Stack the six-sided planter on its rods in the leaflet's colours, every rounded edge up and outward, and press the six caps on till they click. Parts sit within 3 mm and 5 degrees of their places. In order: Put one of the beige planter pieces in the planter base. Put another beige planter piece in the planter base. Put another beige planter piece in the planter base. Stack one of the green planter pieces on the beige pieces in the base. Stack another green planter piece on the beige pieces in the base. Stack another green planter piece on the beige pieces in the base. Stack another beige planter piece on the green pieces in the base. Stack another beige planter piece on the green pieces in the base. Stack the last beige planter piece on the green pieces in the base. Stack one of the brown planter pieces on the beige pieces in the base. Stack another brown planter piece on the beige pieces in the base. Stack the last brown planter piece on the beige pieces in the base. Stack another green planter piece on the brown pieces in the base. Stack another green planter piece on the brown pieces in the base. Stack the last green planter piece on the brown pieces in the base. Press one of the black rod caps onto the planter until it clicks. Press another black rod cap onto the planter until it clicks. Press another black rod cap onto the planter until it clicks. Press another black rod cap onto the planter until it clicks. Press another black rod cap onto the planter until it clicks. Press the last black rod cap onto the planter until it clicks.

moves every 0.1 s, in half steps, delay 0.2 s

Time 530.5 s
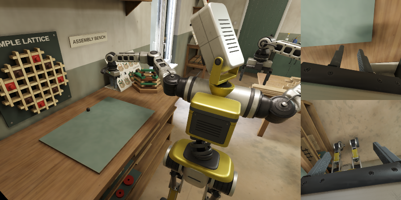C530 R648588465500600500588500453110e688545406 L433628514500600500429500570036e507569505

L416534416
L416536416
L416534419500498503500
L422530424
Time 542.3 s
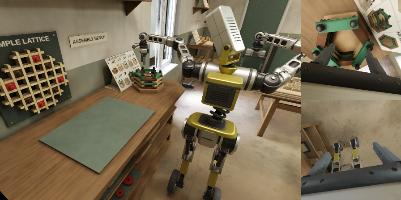C530 R682588533500600500589500454110e723545474 L486603589500600501478499597080e554557571

L512492371
L509492374
L508494381
L508496404
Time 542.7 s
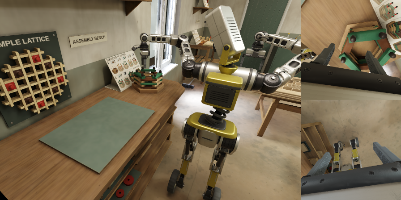C530 R682588533500600500589500454110e723545474 L488601561500600501478499597080e560552569

L507496431
L502498463
L500500487
hold
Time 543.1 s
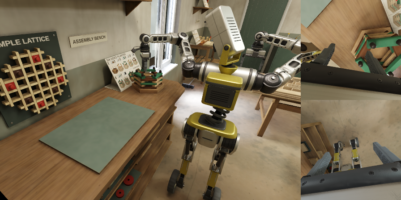C530 R682588533500600500589500454110e723545474 L490600543500600500478500598080e558547567

hold
hold
hold
hold
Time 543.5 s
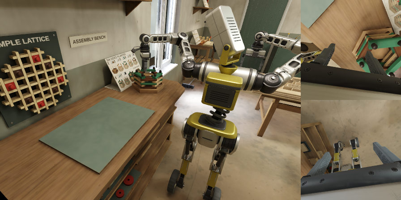C530 R682588533500600500589500454110e723545474 L490600542500600500478500598080e558547567

hold
hold
hold
hold
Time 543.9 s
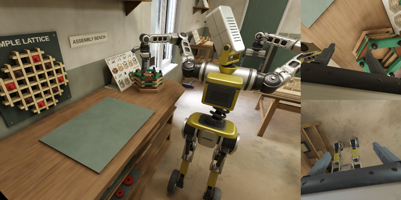C530 R682588533500600500589500454110e723545474 L490600542500600500478500598080e558547567

done
